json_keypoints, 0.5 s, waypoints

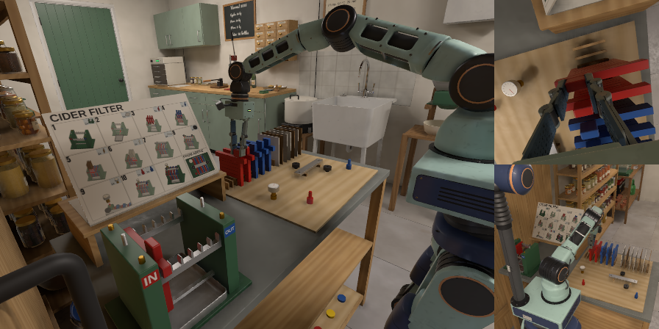R 693 63 157, 0 12 -99, 100 3 0, 31. Base. Camera -2 723 486, 65 -66 -38, -72 -69 -4
{"arm": {"points": [693.2, 48.6, 276.5, 667.4, 62.6, 157.3, 718.3, 64.3, 157.4]}, "base": [0.0, 0.0, 0.000]}

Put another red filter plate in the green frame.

{"arm": {"points": [678.1, 57.3, 341.7, 667.9, 71.9, 222.6, 687.8, 72.6, 222.7]}, "base": [-0.2, 0.3, 0.000]}
